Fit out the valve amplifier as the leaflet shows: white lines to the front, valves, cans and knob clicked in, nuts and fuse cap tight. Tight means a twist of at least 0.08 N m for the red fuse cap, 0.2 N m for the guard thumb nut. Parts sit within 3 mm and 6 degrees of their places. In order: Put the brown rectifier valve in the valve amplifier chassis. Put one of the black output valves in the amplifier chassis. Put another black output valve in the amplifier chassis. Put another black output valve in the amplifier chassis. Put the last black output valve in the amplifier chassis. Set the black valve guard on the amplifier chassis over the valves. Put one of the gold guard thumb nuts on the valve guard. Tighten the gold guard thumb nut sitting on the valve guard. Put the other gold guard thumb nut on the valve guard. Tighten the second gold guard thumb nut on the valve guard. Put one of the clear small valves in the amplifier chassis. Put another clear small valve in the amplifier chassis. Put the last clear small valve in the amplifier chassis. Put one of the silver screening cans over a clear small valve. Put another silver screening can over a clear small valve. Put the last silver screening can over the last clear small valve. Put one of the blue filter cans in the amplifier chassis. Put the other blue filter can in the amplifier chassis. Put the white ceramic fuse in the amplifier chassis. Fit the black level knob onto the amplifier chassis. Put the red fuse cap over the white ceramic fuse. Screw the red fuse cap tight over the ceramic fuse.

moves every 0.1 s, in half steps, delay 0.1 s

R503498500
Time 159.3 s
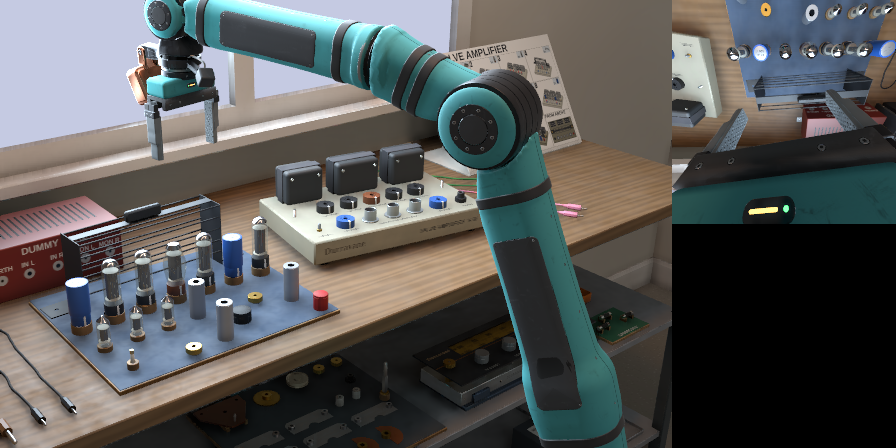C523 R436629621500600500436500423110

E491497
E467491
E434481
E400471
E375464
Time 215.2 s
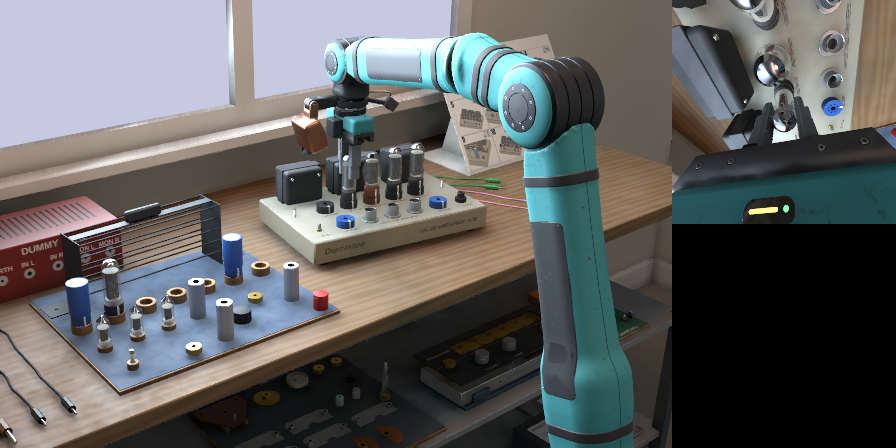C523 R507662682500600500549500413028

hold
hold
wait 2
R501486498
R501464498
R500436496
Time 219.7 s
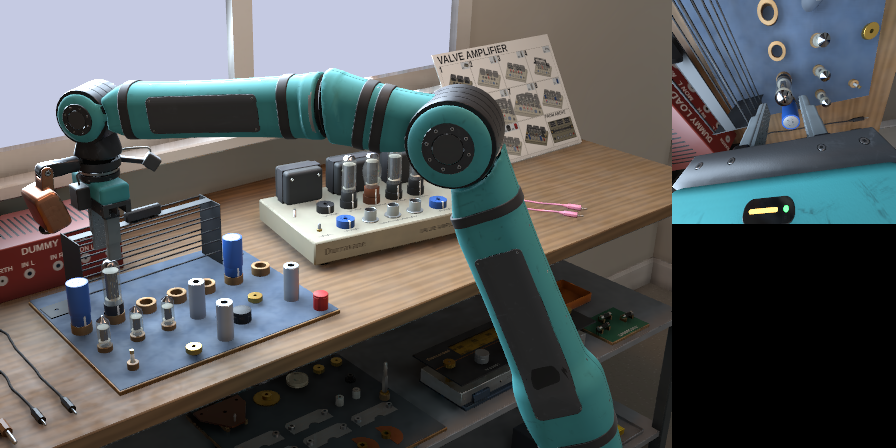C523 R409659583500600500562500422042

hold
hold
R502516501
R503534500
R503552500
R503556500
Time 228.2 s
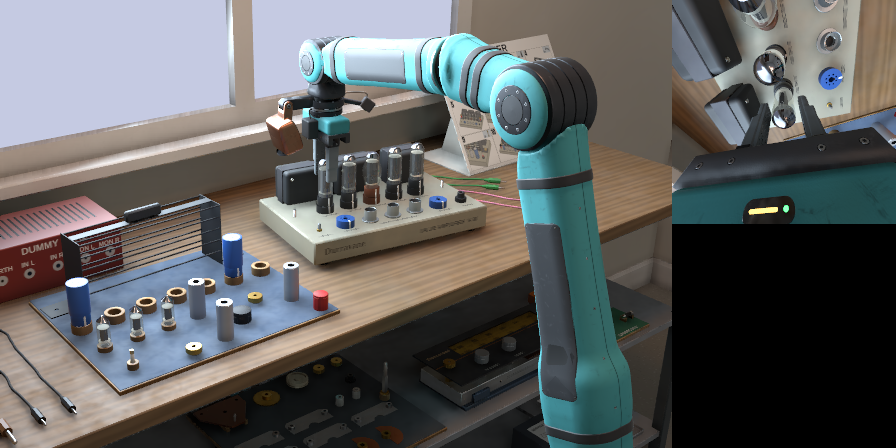C523 R495659676500600500548500412039

R490412490500498500500
R467420473500496500500
R441440454500494500500
R414466436500494500500
R400488425500492500500
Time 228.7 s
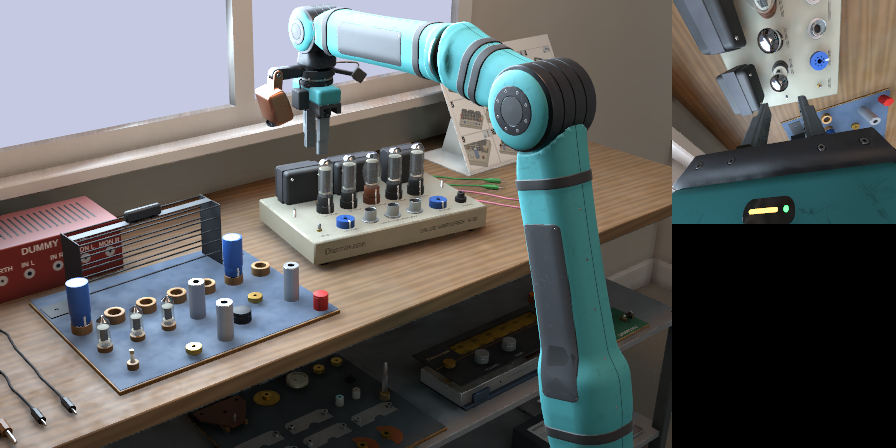C523 R489645671500600500550500413039

R391500420500492500500
R389508417500490500500
R387510416500490500500
R387512417499490502500
R387512416499492502500
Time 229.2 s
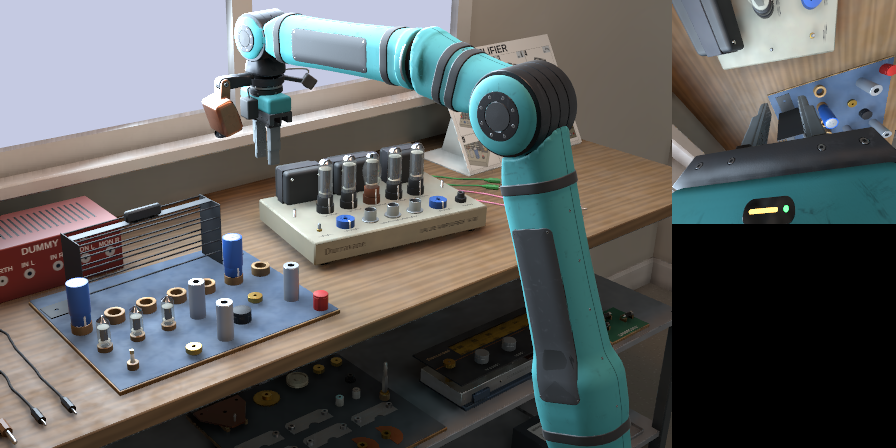C523 R468645656500600500555500416039

R389512418499492502500
R389512418499492502500
R389510418499490502500
R389512419499490502500
R388510419502490501500
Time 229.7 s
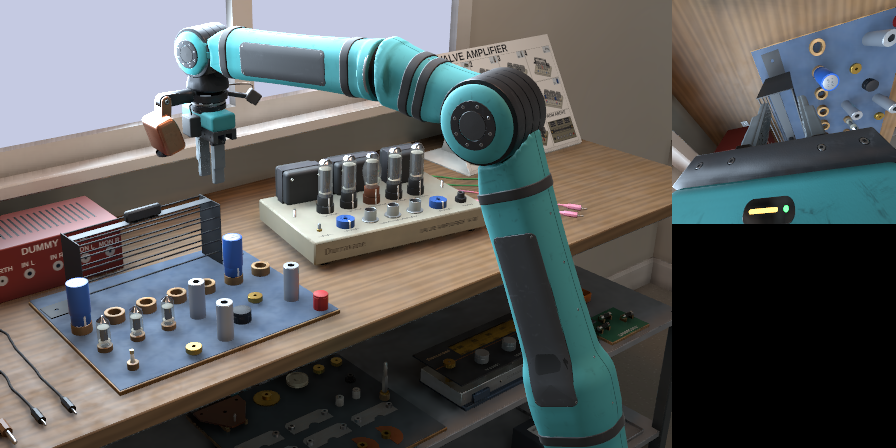C523 R442648637500600500561500421039

R391512418502492501500
R396510422499492502500
R414508435499492502500
R435506450
R462502470
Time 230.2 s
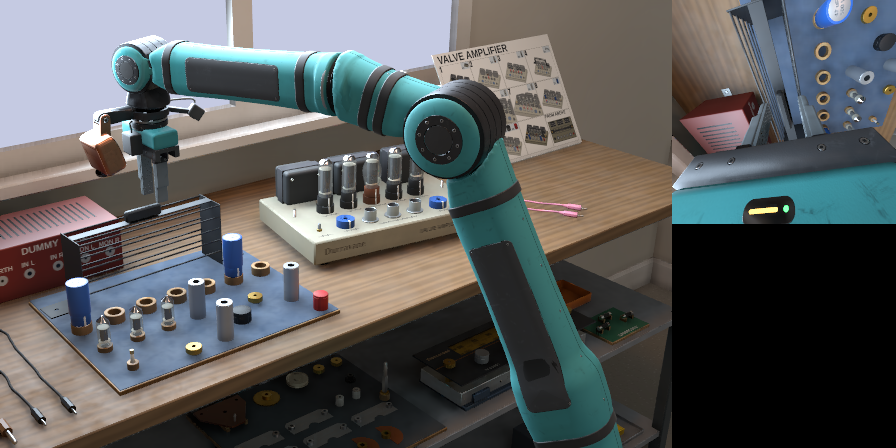C523 R420651622500600500566500425039

R483500486
hold
hold
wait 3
R504496501
R506496502
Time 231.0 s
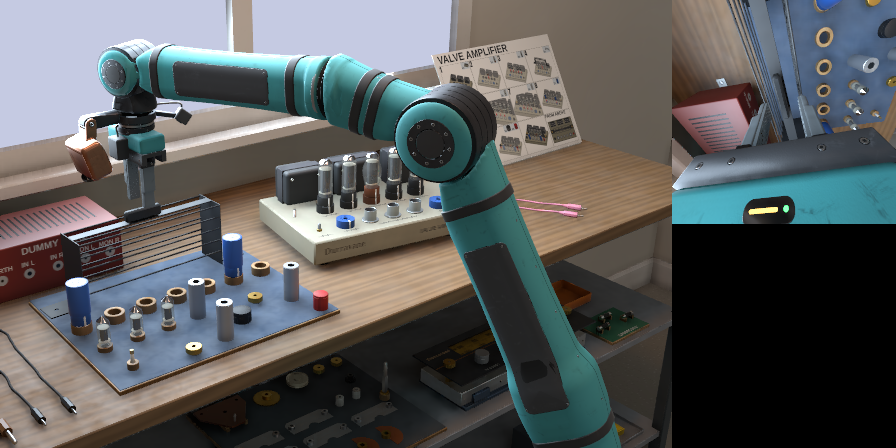C523 R416651619500600500566500425039

hold
hold
hold
R500512503500500500487
R500528506
R500538506
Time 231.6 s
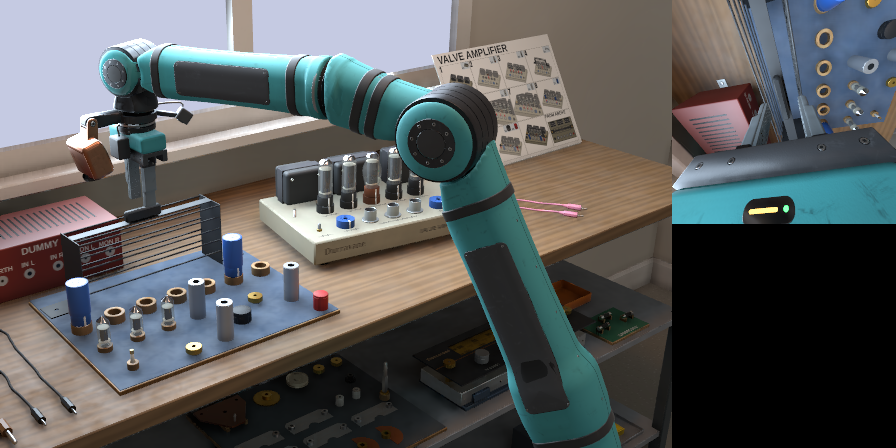C523 R417652619500600500566500425038

R500536503
R502522501
R503510500
hold
hold
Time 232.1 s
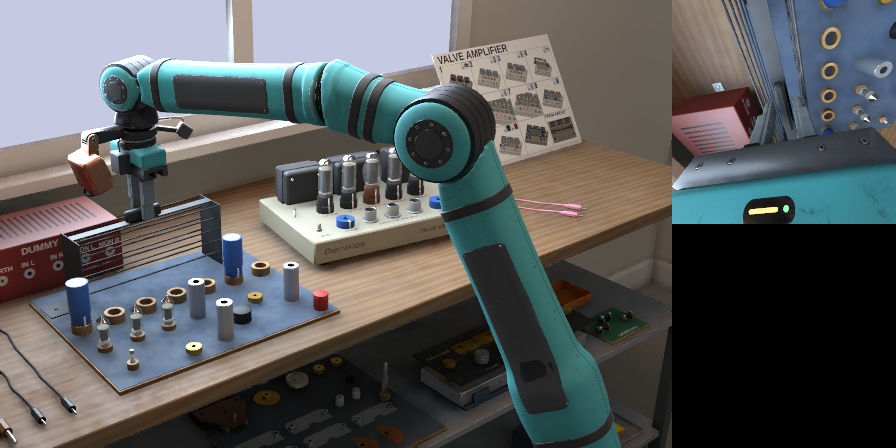C523 R416658620500600500566500425026

hold
R503496500500500500474
hold
hold
hold
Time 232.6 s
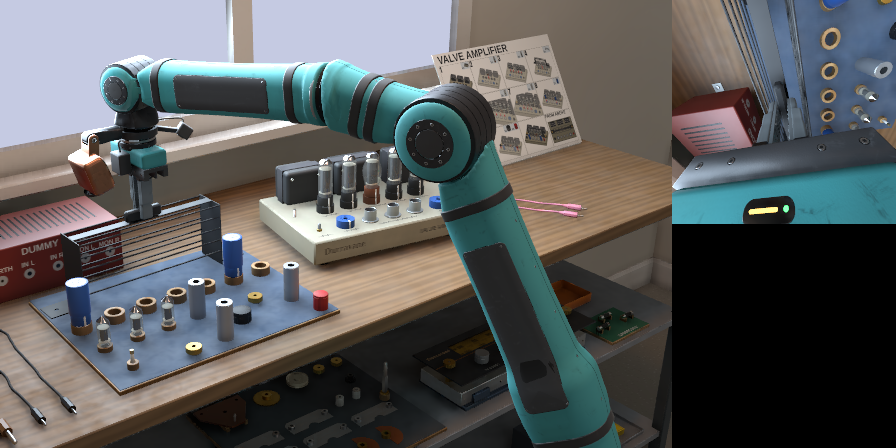C523 R416658620500600500566500425012

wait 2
R503474500
R503448500
R510414501
R523392501
R549388508500502500500
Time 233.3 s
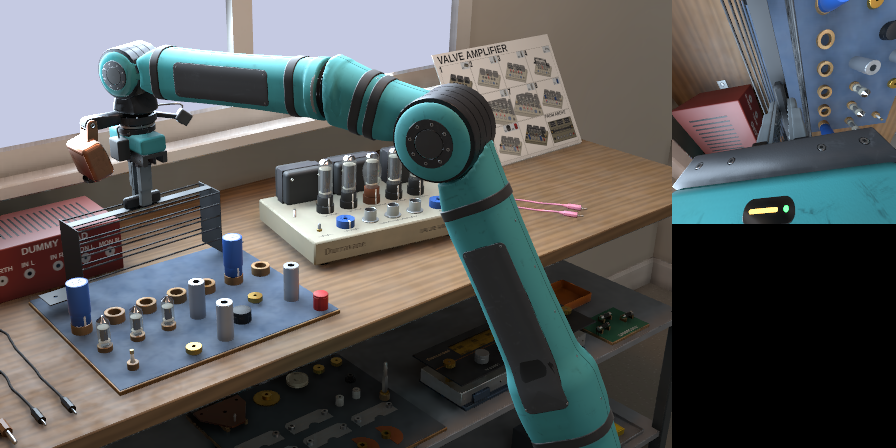C523 R417650620500600500566500425012

R574394512500504500500
R600410519
R614426524502506501500
R623440532500506500500
R624450536500506500500
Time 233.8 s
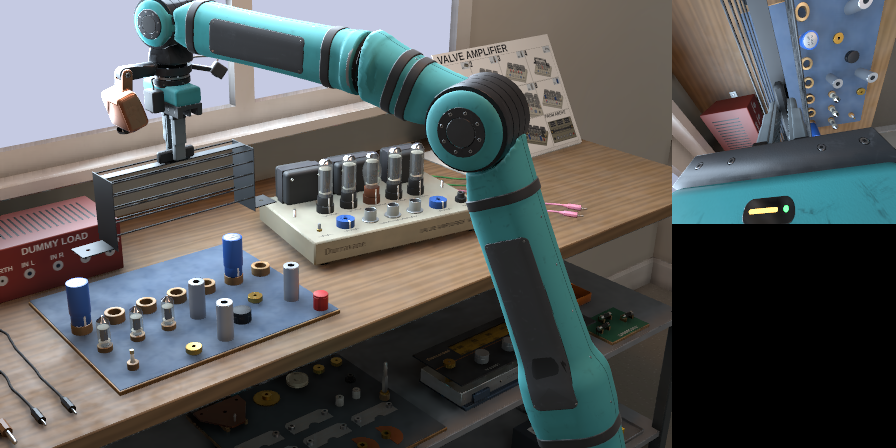C523 R432632623500600500565500424012

R623456542500506500500
R624458547500508500500
R622456552500508500500
R621456556500506500500
R617458561500506500500
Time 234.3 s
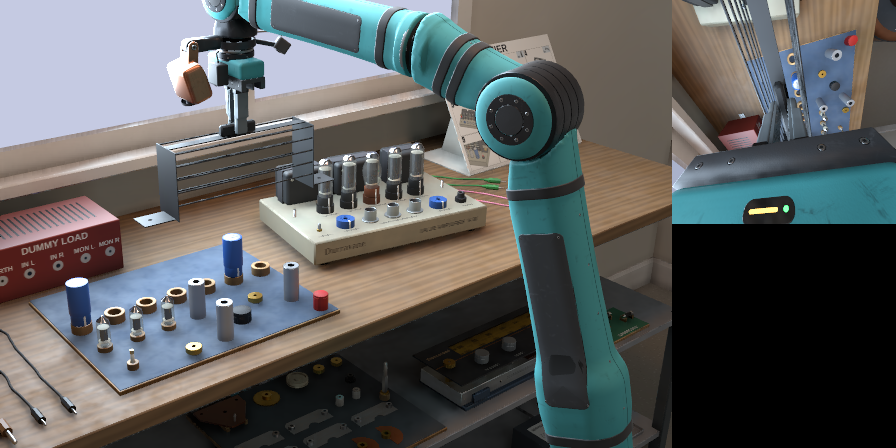C523 R460622633500600500560500420012

R615458566500506500500
R611458572501508498500
R607458577501508498500
R603458583
R599460585500506500500
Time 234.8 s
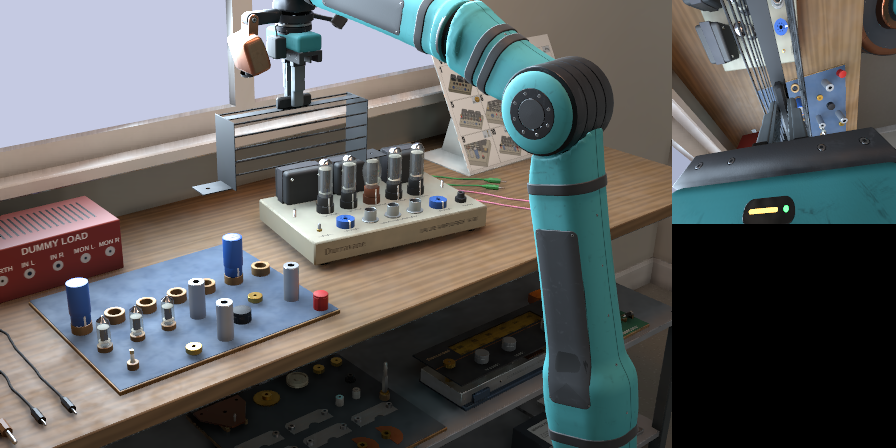C523 R484614648500600500556500417012

R596458589500506500500
R592460593500508500500
R590460597501508498500
R586464600
R584472604503506499500
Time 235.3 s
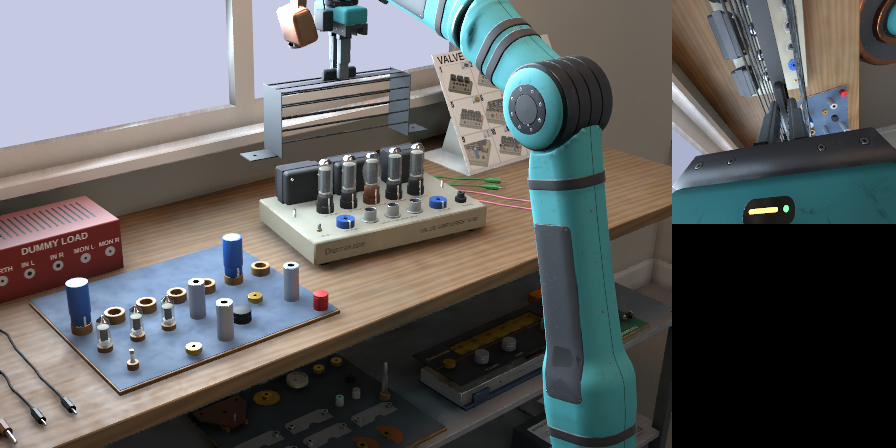C523 R504606667500600499552500415012

R579486604502506501500
R567510591500506500500
R551532574
R530550547501502498500
R516554525
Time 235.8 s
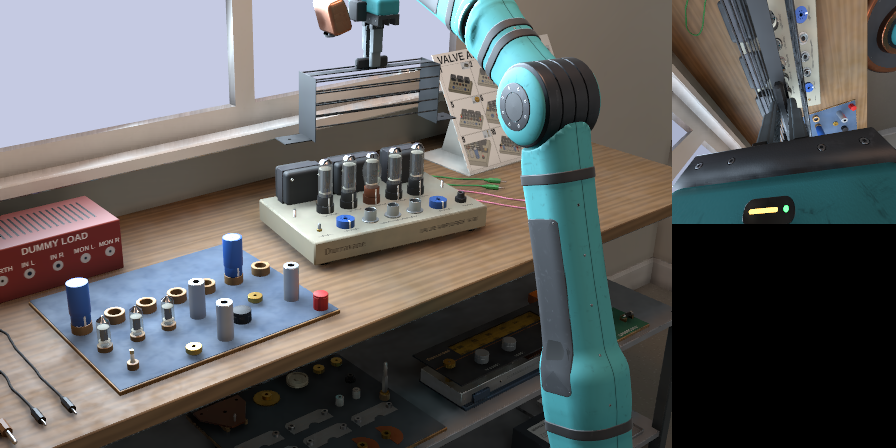C523 R517607686499600499549500413012

R505538507
hold
hold
hold
hold
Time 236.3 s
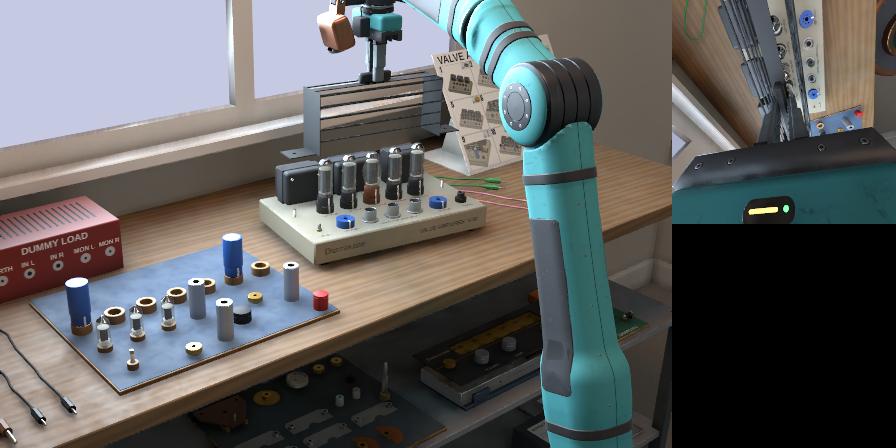C523 R519615689500600500549500413012

hold
hold
R500494496
R498494492
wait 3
R501520498
R501544498
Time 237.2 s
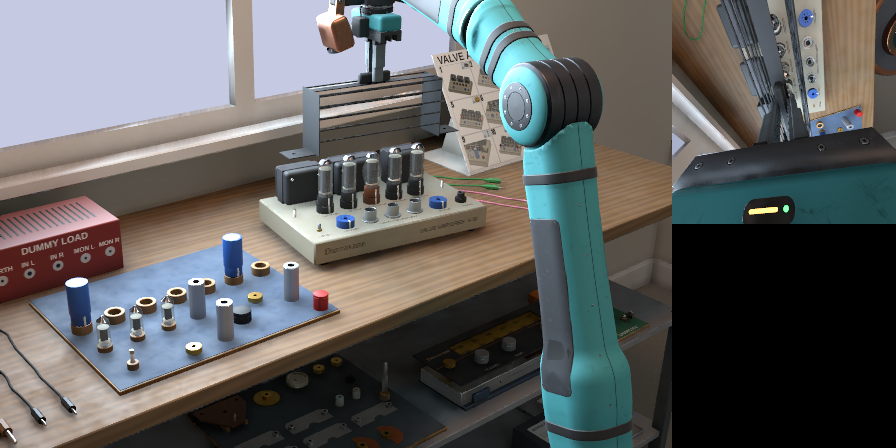C523 R519615689500600500549500413012

R501568498
R502576497
R502580497
R500578496
R500574496
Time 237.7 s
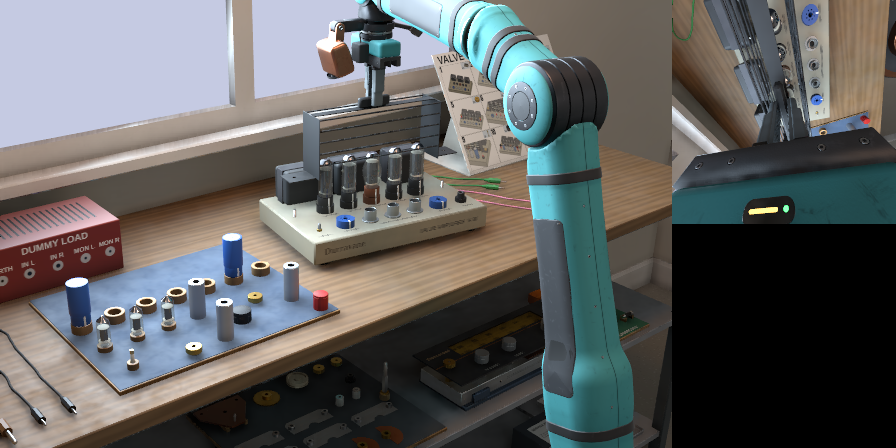C523 R519629689500600500549500413012

R500564496
R502542497
hold
hold
R499496497
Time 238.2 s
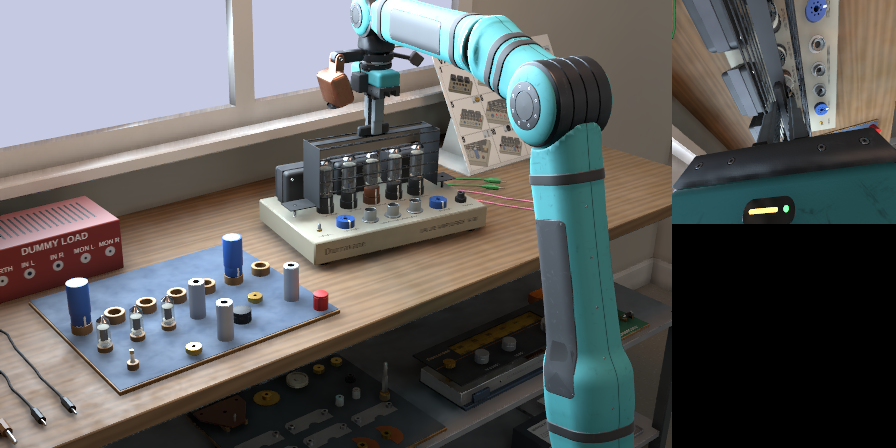C523 R519641689500600500549500413012

hold
hold
R501500498500502500500
R502506497
R502514497
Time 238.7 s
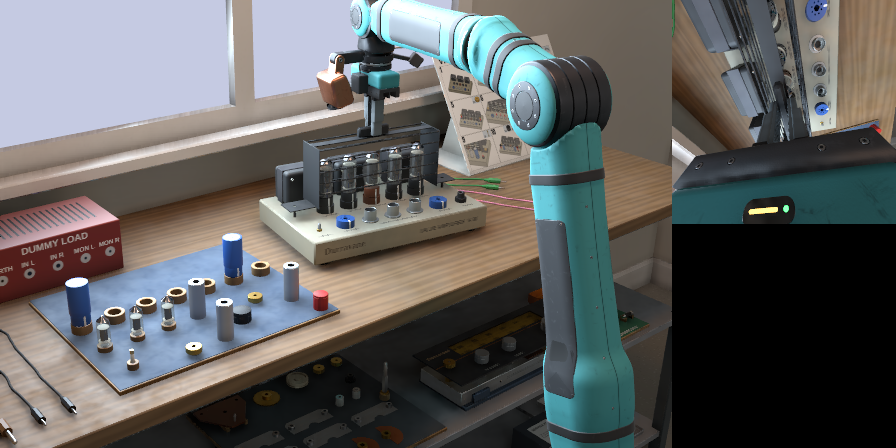C523 R519642689500600500548500413012

R502518496
R499518497
R499518497
R499512497
hold
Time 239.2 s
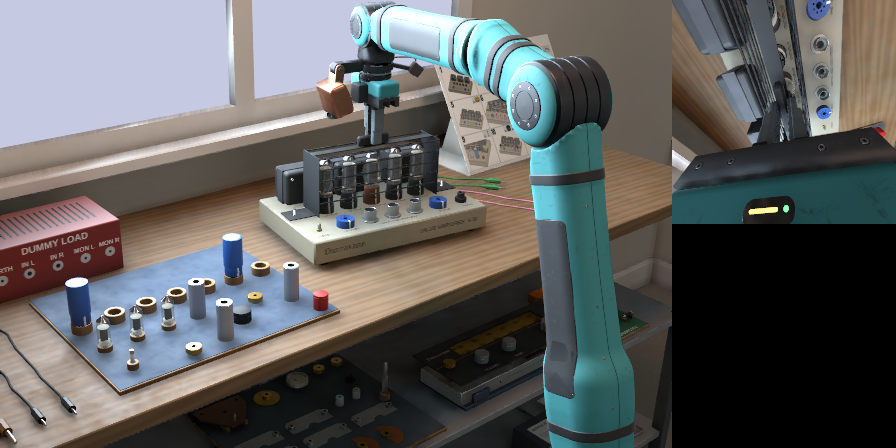C523 R519647689500600500548500412012

hold
R501502498500500500527
hold
hold
hold
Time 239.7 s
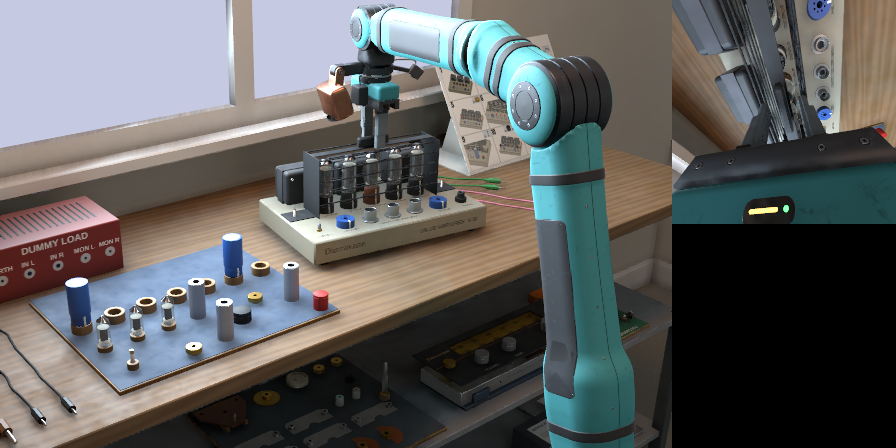C523 R519648689500600500548500412039

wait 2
R499492497
R498472495
R496450491
R488436473501504498500
R474440452501510498500
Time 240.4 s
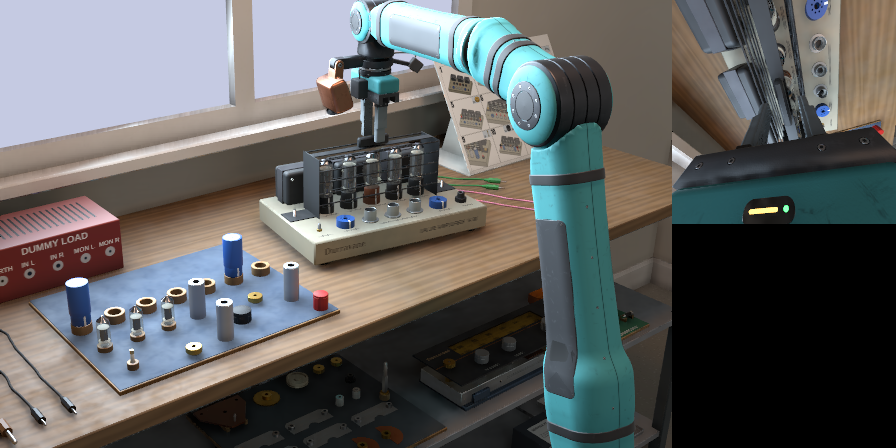C523 R519643688500600500548500412039

R456462422502516496500
R442490400502520496500
R434514385502522496500
R432530384502522496500
R432538383502522496500
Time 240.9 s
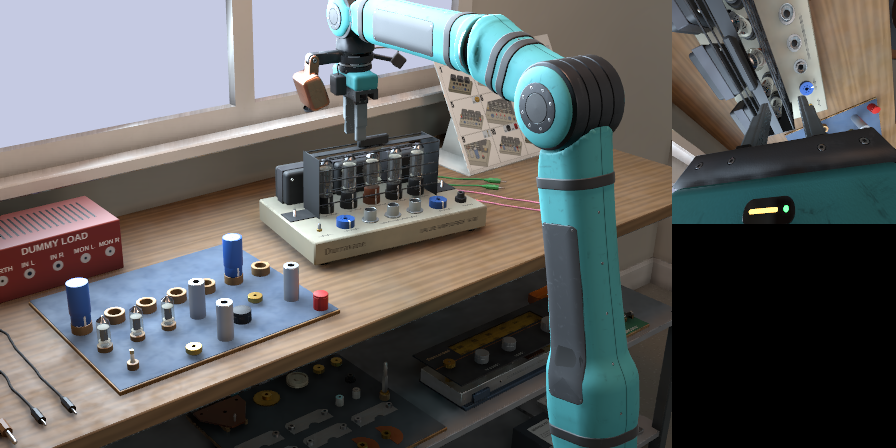C523 R510638673502600501538500408039

R433542383501522496500
R434544383501522496500
R435544384501522496500
R434544383501522498500
R432544384500522498500
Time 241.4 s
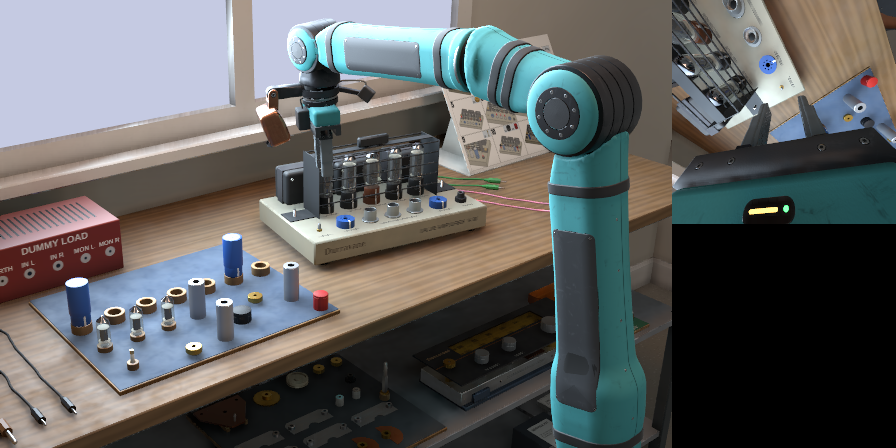C523 R494648646506600502521500402039

R433546383498522498500
R434546384499522496500
R434546385499522496500
R435548385500522496500
R437556388500522498500
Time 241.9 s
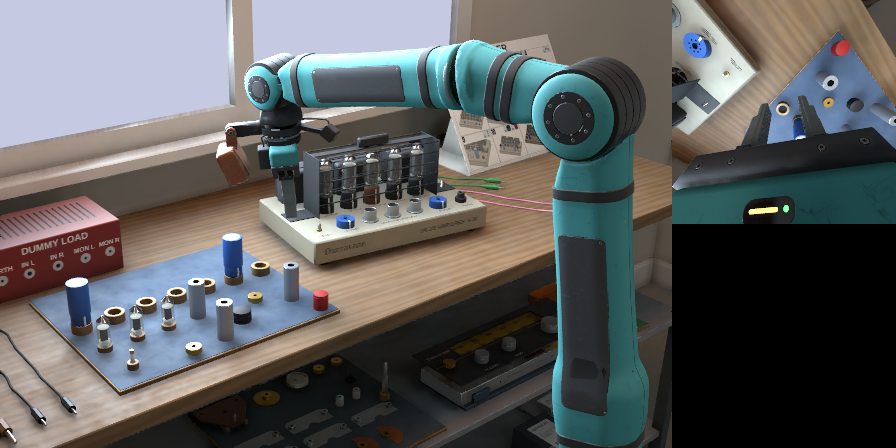C523 R481658624510600501506500400039

R439566394500520498500
R448582408498518498500
R456592425498516498500
R473590449
R486576471
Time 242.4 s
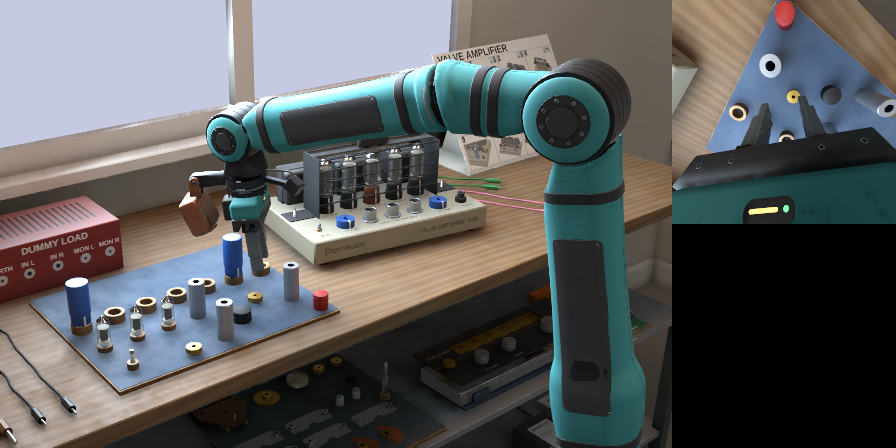C523 R468673603512599500492501400039

R495548488
hold
R502504500
hold
hold
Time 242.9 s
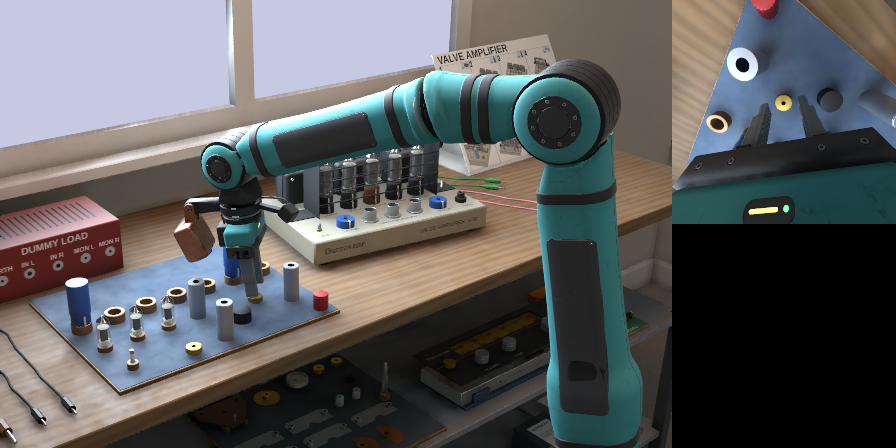C523 R466683600512599499490500401039

hold
hold
hold
R502498502
R504498504
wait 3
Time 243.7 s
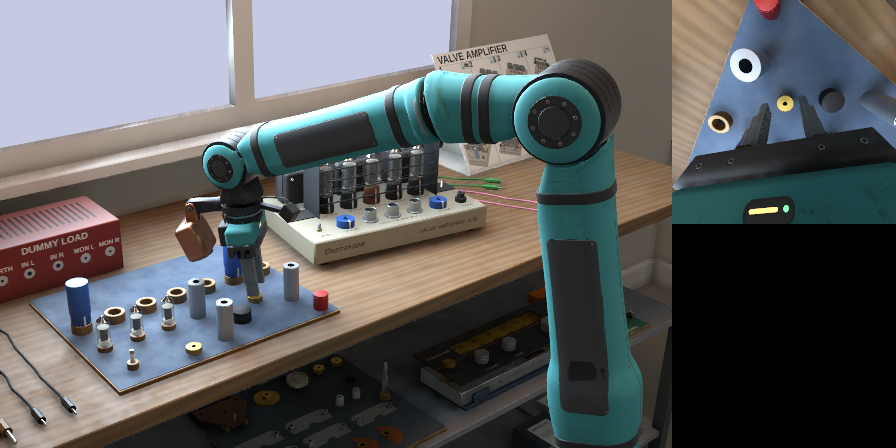C523 R467684600512599499490500401039

hold
R500518498
R500536498
R500536498
hold
hold
